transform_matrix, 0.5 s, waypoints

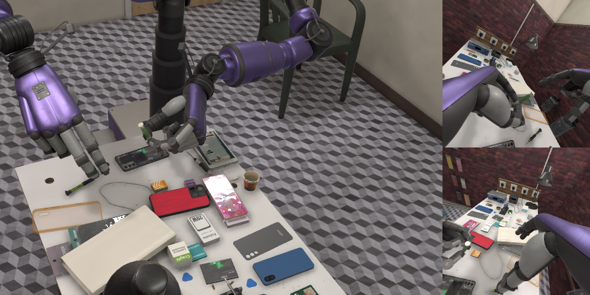R 729 -570 205, 3 37 -93, 100 -8 0, 167, tips 27 -16 217, 40 179 219, 11 174 220, -17 71 116, -37 68 104. L 706 -395 145, 3 -93 -38, -100 -4 0, 0, tips 30 -64 195, 31 -96 198, 12 -79 109, -18 -76 98, -39 -73 89. Camera 1810 -852 1126, -65 42 -64, 48 87 8
right matrix: 0.079 0.996 0.029 0.729 0.927 -0.084 0.366 -0.570 0.367 -0.002 -0.930 0.205; gripper: 0.167; thumb: 0.027 -0.016 0.217; index: 0.040 0.179 0.219; middle: 0.011 0.174 0.220; ring: -0.017 0.071 0.116; little: -0.037 0.068 0.104
left matrix: 0.014 -0.999 0.033 0.706 -0.375 -0.035 -0.926 -0.395 0.927 0.000 -0.375 0.145; gripper: 0.000; thumb: 0.030 -0.064 0.195; index: 0.031 -0.096 0.198; middle: 0.012 -0.079 0.109; ring: -0.018 -0.076 0.098; little: -0.039 -0.073 0.089

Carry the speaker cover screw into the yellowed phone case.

right matrix: 0.063 0.998 0.022 0.727 0.928 -0.067 0.367 -0.559 0.368 -0.003 -0.930 0.211; gripper: 0.142; thumb: 0.027 0.000 0.218; index: 0.041 0.166 0.220; middle: 0.011 0.169 0.219
left thumb: 0.031 -0.073 0.192; index: 0.033 -0.084 0.191; middle: 0.012 -0.078 0.110; ring: -0.017 -0.076 0.098
